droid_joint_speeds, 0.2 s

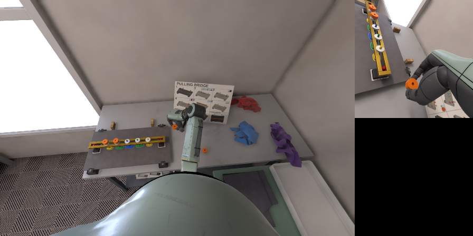R joints 0 16 97 31 -91 -53, 610 117 182, 2 0 -100, 50 86 1, 14, tips 20 35 148, 21 80 150, 8 54 75, -13 51 68. Torso joints 836. Base. Head 10 53. Camera 103 13 948, 60 10 -80, 17 -98 0

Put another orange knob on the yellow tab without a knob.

[-0.36, 0.15, -0.04, 0.27, -0.51, -0.57, 1.00, 0.000, 0.000, 0.000, 0.000, 0.000, 0.000, 0.000, 0.000, 0.000, 0.000, 0.000, 0.000, 0.000, 0.000, 0.000, 0.00, 0.00, 0.00]
